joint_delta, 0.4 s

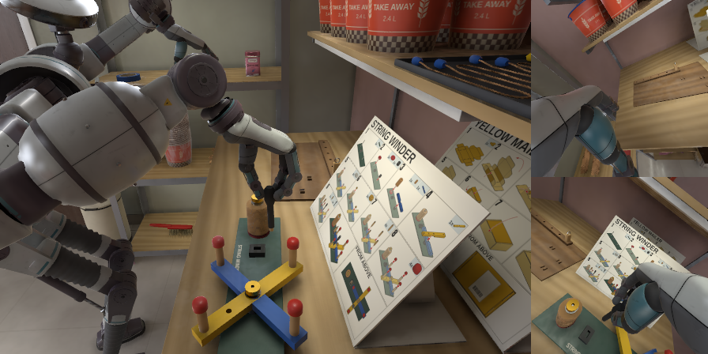R joints -32 70 83 122 75 -78 27, 494 -626 1081, 1 0 -100, 97 -26 1, 14, tips 22 40 153, 34 74 154, 9 75 154. L joints 147 38 -82 135 86 -97 96, 509 15 1202, 0 0 -100, -100 0 0, 119, tips 21 14 152, 30 -130 154, 6 -130 154. Torso joints 401. Camera 270 -1134 1406, 35 81 -47, 91 -41 -2

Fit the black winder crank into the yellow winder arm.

R512397548462544470350486t500516495i499493497m499491496 L502499501499501499499500 T499
